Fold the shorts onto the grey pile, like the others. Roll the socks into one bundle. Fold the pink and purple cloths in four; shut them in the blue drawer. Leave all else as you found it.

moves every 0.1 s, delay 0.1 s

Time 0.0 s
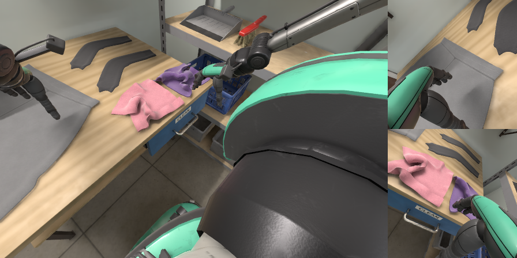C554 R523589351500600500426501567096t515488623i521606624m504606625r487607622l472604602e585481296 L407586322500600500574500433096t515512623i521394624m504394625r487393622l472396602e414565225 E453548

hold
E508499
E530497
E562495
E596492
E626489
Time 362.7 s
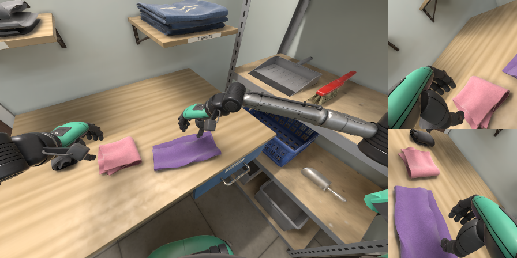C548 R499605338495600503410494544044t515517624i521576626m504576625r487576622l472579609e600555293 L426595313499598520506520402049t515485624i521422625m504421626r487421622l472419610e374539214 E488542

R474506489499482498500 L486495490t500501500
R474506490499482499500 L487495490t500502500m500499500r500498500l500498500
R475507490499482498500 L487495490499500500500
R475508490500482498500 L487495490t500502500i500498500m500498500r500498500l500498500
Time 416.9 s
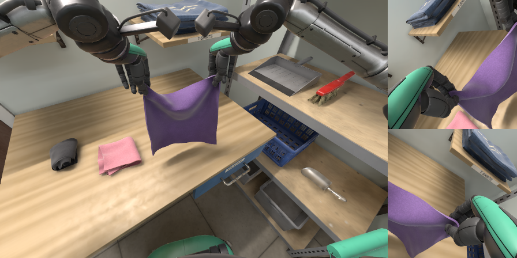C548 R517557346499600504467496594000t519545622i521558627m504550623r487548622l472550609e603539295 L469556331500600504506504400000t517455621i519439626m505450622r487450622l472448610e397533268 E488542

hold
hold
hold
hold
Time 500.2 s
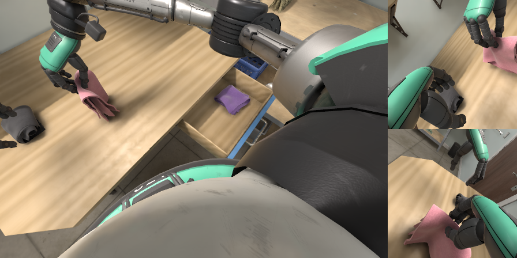C567 R424590317495600495426493433005t517541622i522562626m504560625r487557622l473556609e524548326 L395586281495599513536514408062t515491625i521414626m504414626r487414622l472412609e389527170 E470562

Rm500490496
hold
hold
hold
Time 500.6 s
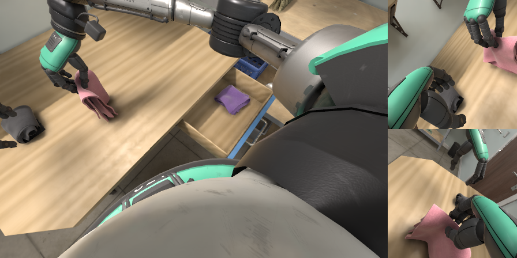C567 R424590317495600495426493433005t517541622i522562626m503560626r487557622l473556609e524548326 L395586281495599513536514408062t515491625i521414626m504414626r487414622l472412609e389527170 E470562

hold
hold
hold
hold
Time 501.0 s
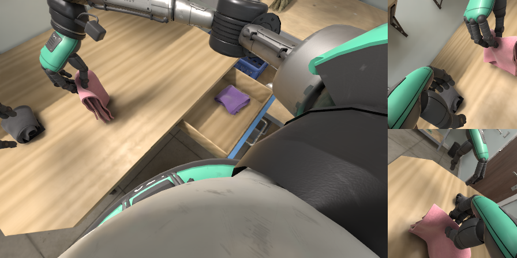C567 R424590317495600495426493433005t517541622i522562626m503560626r487557622l473556609e524548326 L395586281495599513536514408062t515491625i521414626m504414626r487414622l472412609e389527170 E470562

hold
hold
hold
hold
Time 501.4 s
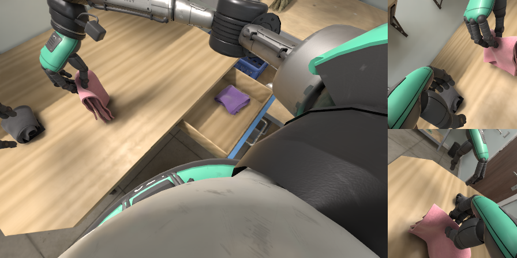C567 R424590317495600495426493433005t517541622i522562626m503560626r487557622l473556609e524548326 L395586281495599513536514408062t515491625i521414626m504414626r487414622l472412609e389527170 E470562

hold
hold
hold
hold
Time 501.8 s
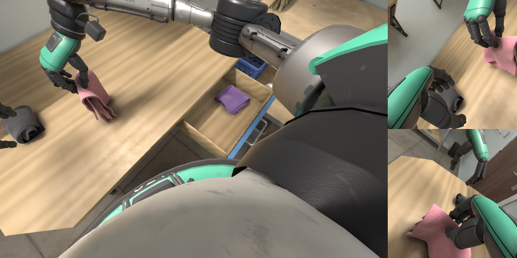C567 R424590317495600495426493433005t517541622i522562626m503560626r487557622l473556609e524548326 L395586281495599513536514408062t515491625i521414626m504414626r487414622l472412609e389527170 E470562

hold
hold
hold
hold
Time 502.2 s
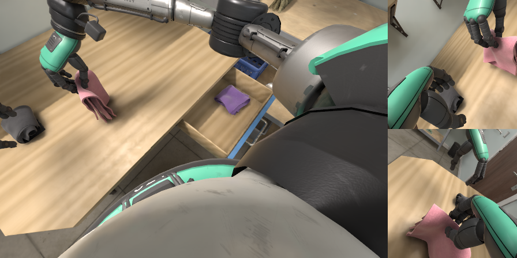C567 R424590317495600495426493433005t517541622i522562626m503560626r487557622l473556609e524548326 L395586281495599513536514408062t515491625i521414626m504414626r487414622l472412609e389527170 E470562

R505499500
R511498500
R520497501
R527496502
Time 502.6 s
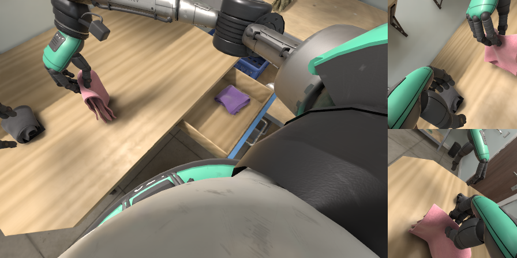C567 R427590317495600495426493433005t517541622i522562626m503560626r487557622l473556609e526548327 L395586281495599513536514408062t515491625i521414626m504414626r487414622l472412609e389527170 E470562

R532495502
R533495501500499500500
R534495501
R534496501
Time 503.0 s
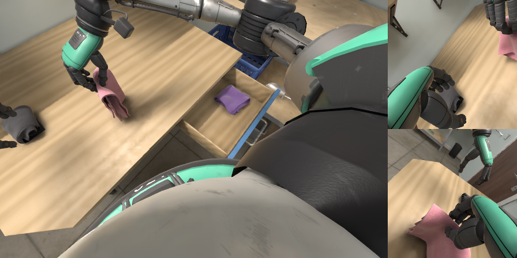C567 R439588318495600496427493432005t517541622i522562626m503560626r487557622l473556609e538549330 L395586281495599513536514408062t515491625i521414626m504414626r487414622l472412609e389527170 E470562

R534497500
R533497500
R533497500
R534498500
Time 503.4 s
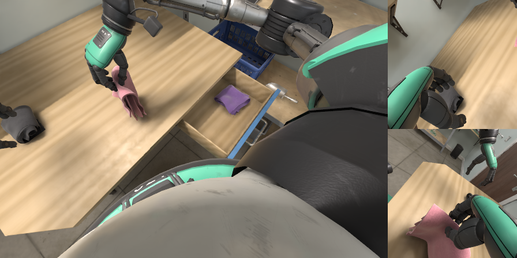C567 R453586319494600496427493432005t517541622i522562626m503560626r487557622l473556609e552549331 L395586281495599513536514408062t515491625i521414626m504414626r487414622l472412609e389527170 E470562

R534499499500499499500
R534499499
R534499499499498500500
R534500499499498500500
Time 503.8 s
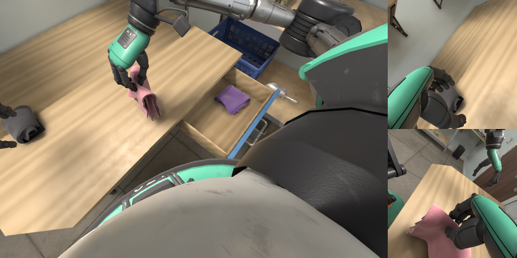C567 R469586318495600496428493431005t517541622i522562626m503560626r487557622l473556609e568547328 L395586281495599513536514408062t515491625i521414626m504414626r487414622l472412609e389527170 E470562

R534500499
R535500498500498499500
R535500498
R534500498500498500500
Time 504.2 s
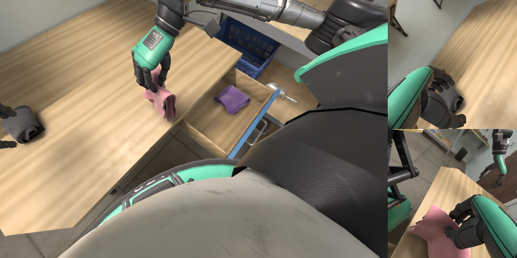C567 R481586318495600496429493430005t517541622i522562626m503560626r487557622l473556609e578546325 L395586281495599513536514408062t515491625i521414626m504414626r487414622l472412609e389527170 E470562

R534500498499498500500
R534500497
R534501496500498499500
R533500495
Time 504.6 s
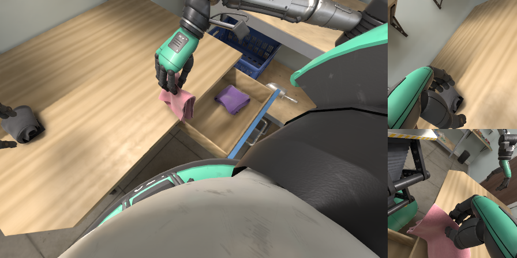C567 R495586317495600495431493428005t517541622i522562626m503560626r487557622l473556609e590542319 L395586281495599513536514408062t515491625i521414626m504414626r487414622l472412609e389527170 E470562

R533500494500498500500
R533501494
R534504492500498499500
R536506491500497499500
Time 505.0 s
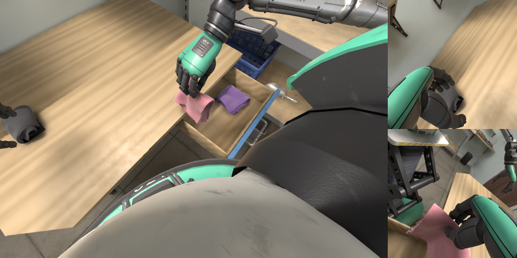C567 R508587315495600496432493427005t517541622i522562626m503560625r487556622l473556609e601536311 L395586281495599513536514408062t515491625i521414626m504414626r487414622l472412609e389527170 E470562

R536508489500496499500
R534511489500496499500
R528514490500497499500
R521516492500497499500m501490496
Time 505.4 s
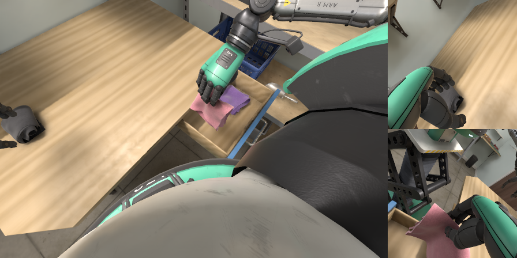C567 R522591311496600496436494423005t517541622i522562626m503560625r487556622l473556609e610527301 L395586281495599513536514408062t515491625i521414626m504414626r487414622l472412609e389527170 E470562

R513522493500498498500
R508529495501499498500
R504533497i498479492
R501534498
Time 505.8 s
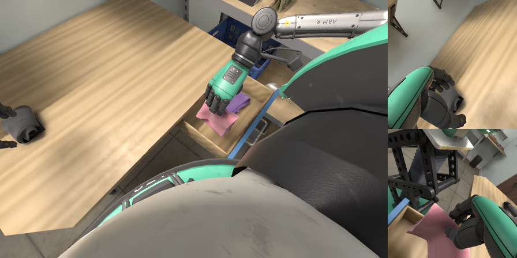C567 R527601308498600497438496422005t518541622i522562626m504560626r487556622l473556609e612525299 L395586281495599513536514408062t515491625i521414626m504414626r487414622l472412609e389527170 E470562

R499533497501500500500
R498530497t501527487r500497500
R497522497
R498514498
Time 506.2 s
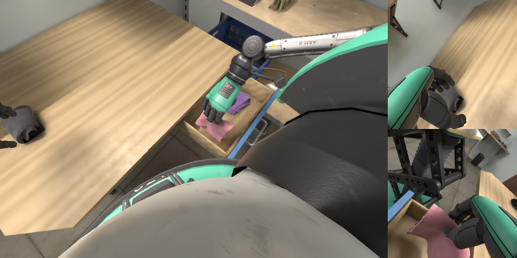C567 R527614307498600497438496422005t518540622i523561626m504560626r487556623l473556609e609531302 L395586281495599513536514408062t515491625i521414626m504414626r487414622l472412609e389527170 E470562

R499506498m501489495l500499500
Rt501528486
hold
hold
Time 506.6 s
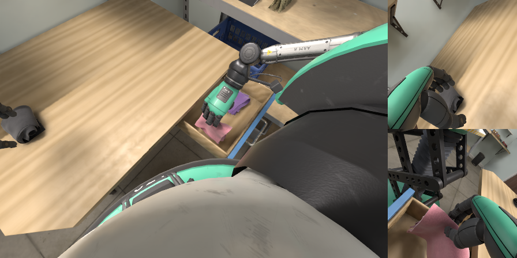C567 R527616307498600497438497422005t518541623i523561626m505560626r487556623l473555609e609532302 L395586281495599513536514408062t515491625i521414626m504414626r487414622l472412609e389527170 E470562

hold
R500500500
hold
hold
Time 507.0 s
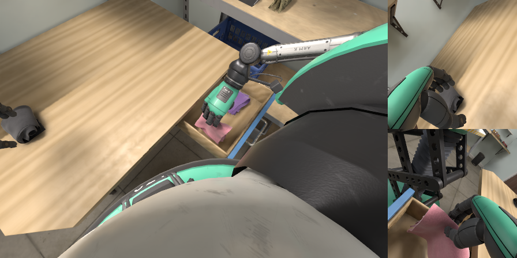C567 R527616307498600497438497422005t518541623i523561626m505560626r487556623l473555609e609532302 L395586281495599513536514408062t515491625i521414626m504414626r487414622l472412609e389527170 E470562

hold
hold
hold
hold
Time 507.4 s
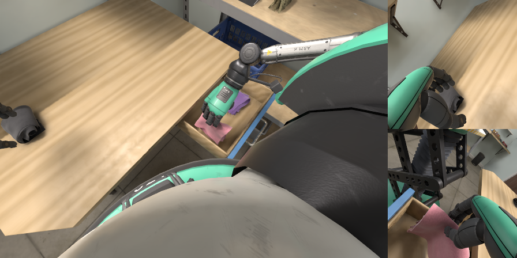C567 R527616307498600497438497422005t518541623i523561626m505560626r487556623l473555609e609532302 L395586281495599513536514408062t515491625i521414626m504414626r487414622l472412609e389527170 E470562

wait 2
R499501499
R497504498
R495508496
R494511495
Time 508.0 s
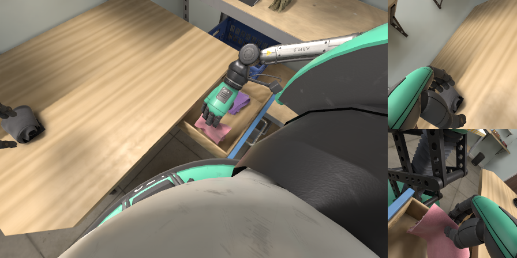C567 R526617306498600497438497422005t518541623i523561626m505560626r487556623l473555609e609532303 L395586281495599513536514408062t515491625i521414626m504414626r487414622l472412609e389527170 E470562

R496513497
R498515500
R501515502
R504514504
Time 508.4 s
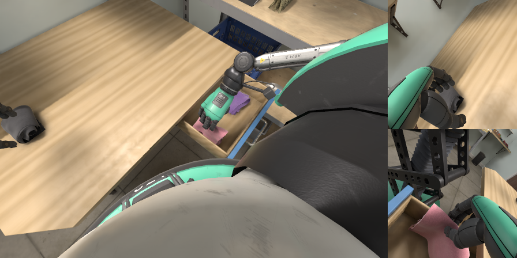C567 R524623305498600497438497422005t518541623i523561626m505560626r487556623l473555609e607536305 L395586281495599513536514408062t515491625i521414626m504414626r487414622l472412609e389527170 E470562

R506512507499500501500
R507511509
R509510511499500501500
R510509512499500501500
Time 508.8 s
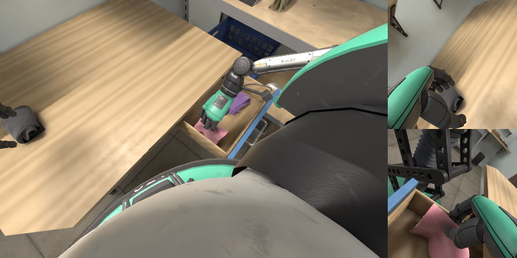C567 R526627308497600496438495422005t518541623i523561626m505560626r487556623l473555609e606538305 L395586281495599513536514408062t515491625i521414626m504414626r487414622l472412609e389527170 E470562

R509509511498500501500
R508510510498500502500
R508511510498500502500
R509511510
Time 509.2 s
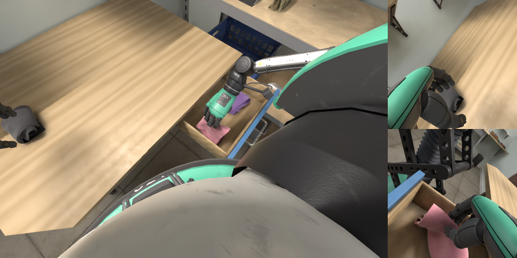C567 R530631312495600494438492422005t518541623i523562626m505560626r487556623l473555609e606539306 L395586281495599513536514408062t515491625i521414626m504414626r487414622l472412609e389527170 E470562

R508511510498500501500
R508511509498500501500
R508511509498500502500
R508511509
